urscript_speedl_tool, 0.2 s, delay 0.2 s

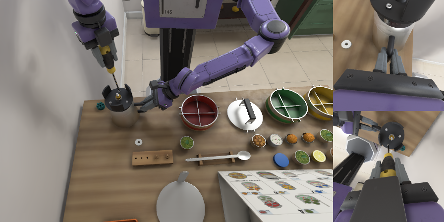R -174 385 401, 0 100 0, -78 0 -63, 33. L -84 612 374, -76 64 -9, -11 0 99, 14. Base. Camera 674, 1 87 50, 100 -1 0

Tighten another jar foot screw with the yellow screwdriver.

speedl(in_tool([0.001, 0.000, 0.023, 0.02, -0.01, -0.69]), a=5) # right
rq_move(192) # right
speedl(in_tool([0.000, 0.000, 0.000, 0.00, 0.00, 0.00]), a=5) # left
rq_move(255) # left
set_base([0.000, 0.000, 0.00])
